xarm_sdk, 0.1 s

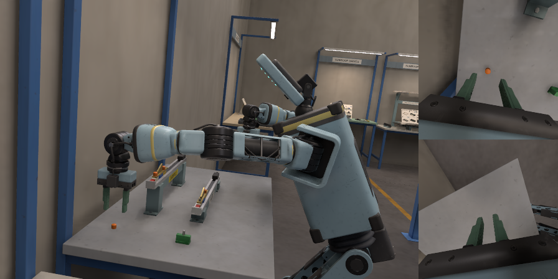R 422 -366 150, 1 -1 -100, -100 1 -1, 21. L 596 540 72, 0 0 -100, -98 -21 0, 50. Base. Camera -50 1507 501, 34 -93 -16, -93 -36 10
right.set_servo_cartesian([422.0, -366.0, 149.9, -179.7, -0.4, -90.7])
right.set_gripper_position(166)
left.set_servo_cartesian([596.4, 540.4, 71.6, 180.0, -0.3, -78.0])
left.set_gripper_position(386)
base.move(0.0, 0.0, 0.0)

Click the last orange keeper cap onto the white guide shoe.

right.set_servo_cartesian([421.8, -366.1, 149.8, -179.7, -0.4, -90.7])
left.set_servo_cartesian([596.2, 540.5, 65.6, 180.2, -0.1, -78.0])
base.move(-0.1, 0.1, 0.0)
